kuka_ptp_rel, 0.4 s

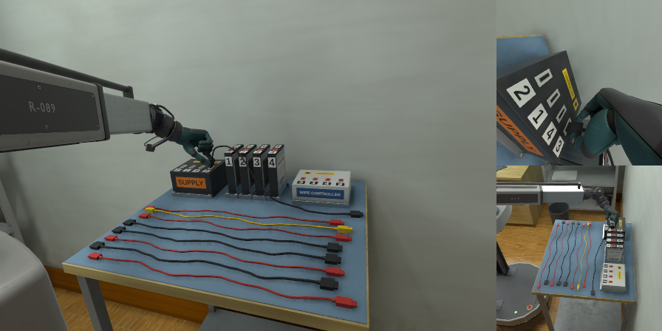R joints -20 80 235 -52 -61 28, 819 127 108, -1 -63 -78, 100 -3 1, 3, tips 12 30 122, 16 64 123, 7 33 70, -8 29 63, -17 31 57. Torso joints 700. Base. Camera 1 -329 386, 88 35 -31, 34 -94 -9

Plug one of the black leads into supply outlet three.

PTP_REL {A1 2.58, A2 1.28, A3 -16.6, A4 10.84, A5 5.57, A6 0.68}
GRIP(0.0)
SET_thumb({thumb_x 0.0, thumb_y -5.5, thumb_z 1.9})
SET_index({index_x -0.7, index_y 4.7, index_z 1.2})
